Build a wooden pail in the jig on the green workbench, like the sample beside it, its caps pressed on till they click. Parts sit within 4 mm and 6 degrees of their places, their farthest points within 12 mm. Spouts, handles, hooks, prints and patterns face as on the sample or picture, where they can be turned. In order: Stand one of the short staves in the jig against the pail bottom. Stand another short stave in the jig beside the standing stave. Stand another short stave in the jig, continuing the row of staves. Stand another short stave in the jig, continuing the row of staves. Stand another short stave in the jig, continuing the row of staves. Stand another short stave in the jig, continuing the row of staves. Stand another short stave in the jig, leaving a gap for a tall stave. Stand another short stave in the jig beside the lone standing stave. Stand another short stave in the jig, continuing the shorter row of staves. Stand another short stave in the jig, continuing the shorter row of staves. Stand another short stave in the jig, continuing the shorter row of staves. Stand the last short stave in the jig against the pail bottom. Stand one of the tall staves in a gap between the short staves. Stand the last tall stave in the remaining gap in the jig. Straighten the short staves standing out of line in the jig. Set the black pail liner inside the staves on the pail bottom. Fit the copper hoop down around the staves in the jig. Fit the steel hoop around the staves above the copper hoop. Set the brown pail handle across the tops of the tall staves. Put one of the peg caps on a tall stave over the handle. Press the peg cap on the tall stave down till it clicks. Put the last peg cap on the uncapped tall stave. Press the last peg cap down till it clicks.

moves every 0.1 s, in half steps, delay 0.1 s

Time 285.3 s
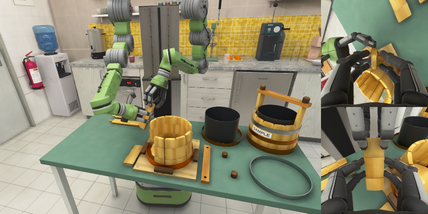C525 R478606452565550557566500425038t518473646i518527646m482527646r482473646e443541485 L485594458461586466565552555021t519519647i518482647m482481647r482519647e558565535

Lt500495500i500506499m500505500r500494499
Lt500495500i500506499m500505500r500494499
Rt500508498m500488497 Lt500495500i500506500m500505500r500494500
Lt500495500i500501500m500505500r500499500
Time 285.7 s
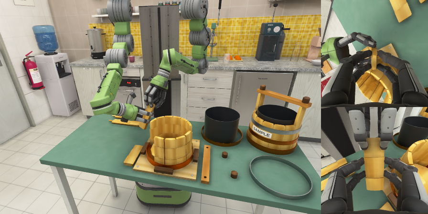C525 R478606452565550557566500425038t518473646i518527646m482527646r482473646e443541485 L485594458461586466565552555010t519513647i518487647m482486647r482513647e558565535

Lt500500499m500502500
Lt500496498i500507497m500505498r500494497
Lt500492496i500513494m500510495r500488495
Lt500489496i500516493m500513494r500485494
hold
Lr500486494
hold
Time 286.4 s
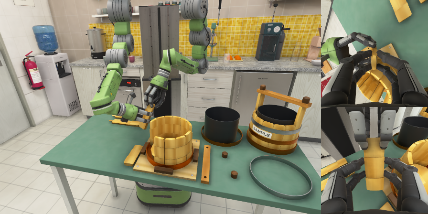C525 R478606452565550557566500425038t518473646i518527646m482527646r482473646e443541485 L485594458461586466565552555007t519511647i518488647m482488646r482511646e558565535

hold
hold
hold
L500496502
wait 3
Rt500504499i500494499m500494499r500506499
Rt500499500i500499500m500499500r500501500
Ri500501500m500501500r500499500
Rt500498500i500502500m500502500r500498500
Rt500498500i500502500m500502500r500498500
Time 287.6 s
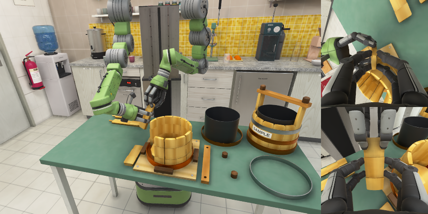C525 R478606452565550557566500425041t518471646i518528646m482528646r482472647e443540485 L485594458461586466565552555007t519511647i518488647m482488646r482511646e557565535

Rt500497500i500503500m500503500r500497500
Rt500498500i500502500m500502500r500498500
Ri500502500m500502500r500498500
R493492495t500499500 L506500507
R478482482i500501500m500501500r500499500 L516500517
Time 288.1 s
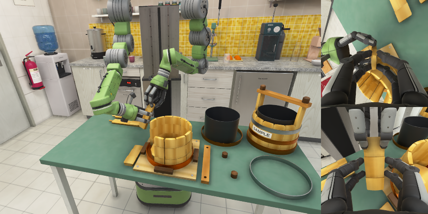C525 R478606452565550557566500425046t518469646i518531646m482531646r482469647e443541485 L485594458461586466565552555007t519511647i518488647m482488646r482511646e558565535

R461476470498500502500m500501500r500499500e483482471 L513500512502500498500
R444478461493500508500 L495500495505500495500
R427490455487500515500 L468498468508500490500
R409504450480500523500 L445500445511502485500
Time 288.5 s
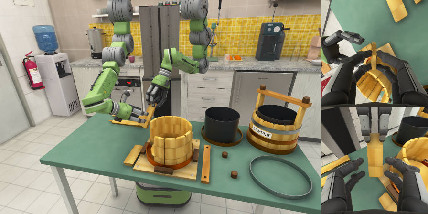C525 R471602446564553556566500425048t518468646i518532646m482532646r482468647e440537481 L487594459462587467566550556007t519511647i518488647m482488646r482511646e558565535

R399516449474500530500 L430498423513502483500
R394518448470498533500e477510497 L424496408516502480500
R392514448470498533500e478498495 L432494398518504480500
R390508448471500535500e479500496 L448496393516504480500
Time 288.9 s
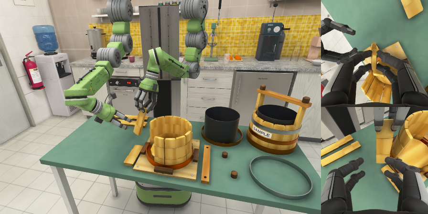C525 R450605435552572545566500425048t518468646i518532646m482532646r482468647e435538478 L474595444473593477572536560007t519511647i518488647m482488646r482511646e538566512

R392502448469500536500e482510500 L472498391516502480500
R394496448469500536500 L501500395516502480500
R394488448469500536500 L529500401516502480500
R394482448469500536500 L554504410515502482500
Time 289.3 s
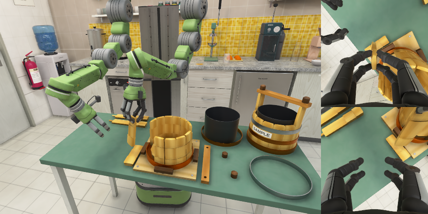C525 R426607423532590528566500425048t518468646i518532646m482532646r482468647e430539478 L467595421487599490577516561007t519511647i518488647m482488646r482511646e520556487

R399480449471498535500 L566506428511502485500
R406480453472498533500 L565510453508502490500
R422482462475500528500 L558512477
R445486475482500520500 L548512494500500498500
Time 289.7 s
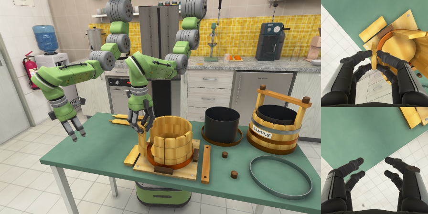C525 R403604411510599509566500425048t518468646i518532646m482532646r482468647e426541477 L479597406498600500579502561007t519511647i518488647m482488646r482511646e518547473

R468490487488500513500 L533510503
R489494494 L517504502
hold
hold
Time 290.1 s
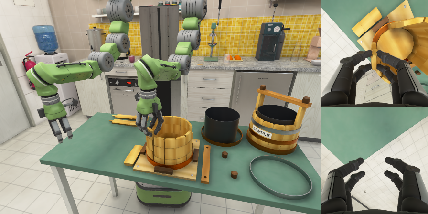C525 R395602407501600501566500425048t518468646i518532646m482532646r482468647e425542478 L486599405499600500579501561007t519511647i518488647m482488646r482511646e521549473

hold
R503498503
hold
L505496505
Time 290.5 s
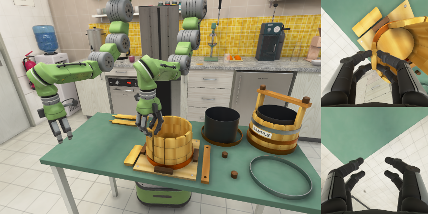C525 R395602406500600500566500425048t518468646i518532646m482532646r482468647e425542478 L486599404499600500579501561007t519511647i518488647m482488646r482511646e521549473

hold
hold
hold
L507506503
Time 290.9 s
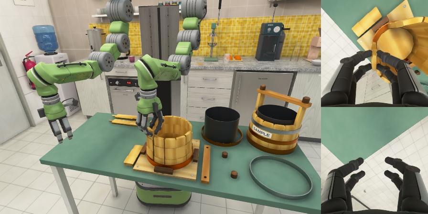C525 R395602407500600500566500425048t518468646i518532646m482532646r482468647e425542478 L486599405499600500579501561007t519511647i518488647m482488646r482511646e521549473

L511512504498500500500
L511516504
L507518503
L503520503
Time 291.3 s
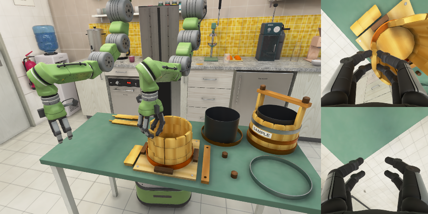C525 R395602407500600500566500425048t518468646i518532646m482532646r482468647e425542478 L488602405499600499579501561007t519511647i518488647m482488646r482511646e522550474

L502518502
L502510502
hold
L503500503
hold
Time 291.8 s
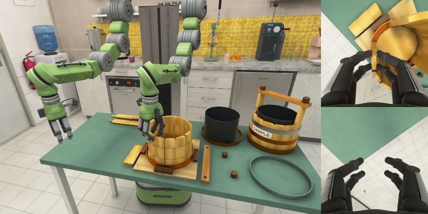C525 R395602407500600500566500425048t518468646i518532646m482532646r482468647e425542478 L488605405499600499579501561007t519511647i518488647m482488646r482511646e522551475

Lt500493497i500511496m500510496r500490496
Lt500498499i500504499m500503499r500497499
Lt500501500i500499500m500499500r500501500
Lt500501500i500499500m500499500r500501500
Lt500502500i500498500m500498500r500502500
Lt500502500i500498500m500498500r500502500
Lt500506500i500494500m500494500r500506500
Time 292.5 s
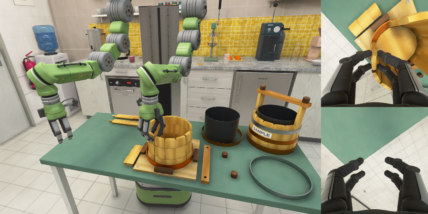C525 R395602407500600500566500425048t518468646i518532646m482532646r482468647e425542478 L488605405499600499579501561011t519513647i518486647m482486647r482513647e522551475

Lt500511500i500490500m500489500r500511500
Li500490500
hold
hold
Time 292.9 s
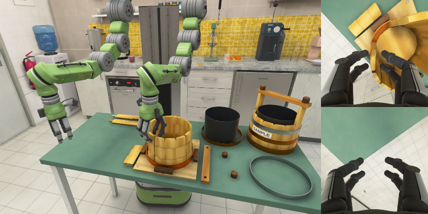C525 R395602407500600500566500425048t518468646i518532646m482532646r482468647e425542478 L488605405499600499579501561031t519524647i518477647m482477647r482523647e522551475

hold
L502494502
L502474502
L504452501
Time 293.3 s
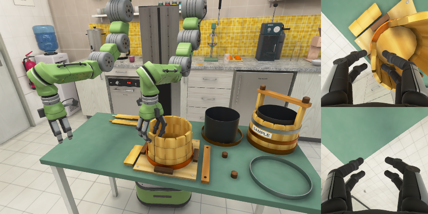C525 R395602407500600500566500425048t518468646i518532646m482532646r482468647e425542478 L488604405499600499579501561034t519525647i518475647m482475647r482525647e522551475

L516442499
L534448499
L568460491
L599472484
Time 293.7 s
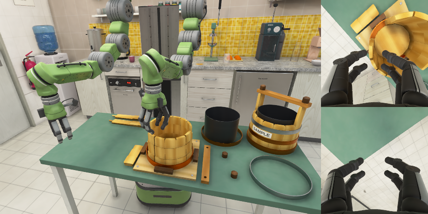C525 R395602407500600500566500425048t518468646i518532646m482532646r482468647e425542478 L492593404499600499579502561034t519525647i518475647m482475647r482525647e523549474

L620476478
L630476477502500498500e548484485
Re499504496 L632476477e548480483
L630476477e549476483
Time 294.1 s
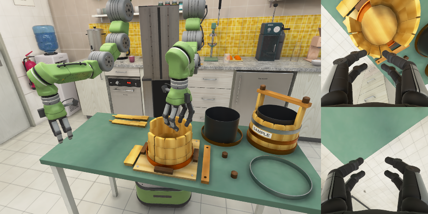C525 R395602406500600500566500425048t518468646i518532646m482532646r482468647e425542478 L517588399499600499579501561034t519525647i518475647m482475647r482525647e533548473

L629480480
L620476480
L595482485502500498500
L566486492
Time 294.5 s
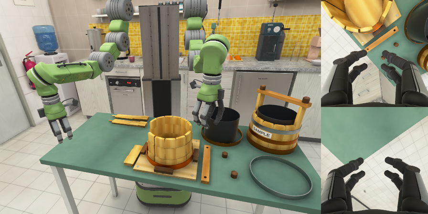C525 R395602407500600500566500425048t518468646i518532646m482532646r482468647e425542478 L543584394499600500579501561034t519525647i518475647m482475647r482525647e543543470

L534492497
hold
hold
hold
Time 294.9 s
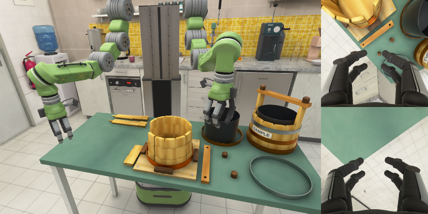C525 R395602407500600500566500425048t518468646i518532646m482532646r482468647e425542478 L550583393500600500580500561034t519525647i518475647m482475647r482525647e547541468

hold
hold
L498500502
hold
hold
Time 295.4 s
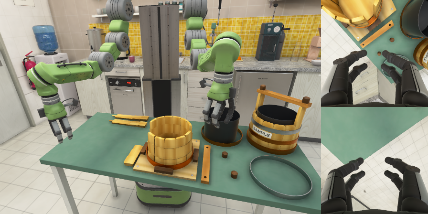C525 R395602407500600500566500425048t518468646i518532646m482532646r482468647e425542478 L549583393500600500579500561034t519525647i518475647m482475647r482525647e546542468

L500498502
hold
R505500503
R520504506500494500500
R543508509500488500500
R573516515500482500500
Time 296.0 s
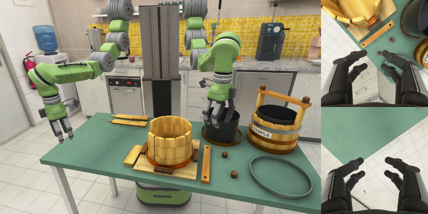C525 R396603407500600500567500426048t518468646i518532646m482532646r482468647e426543478 L549583393500600500579500561034t519525647i518475647m482475647r482525647e546542468

R598522519500476500500
R615526522500472500500
R622526522500470500500
R622528522500470500500
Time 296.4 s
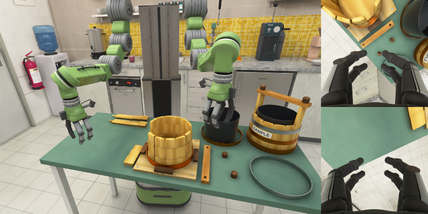C525 R415607410500600500578500438048t518468646i518532646m482532646r482468647e435548485 L549583393500600500579500561034t519525647i518475647m482475647r482525647e546542468

R620530523500468498500
R620530523500468498500
R618530523500470498500
R611526521500472498500
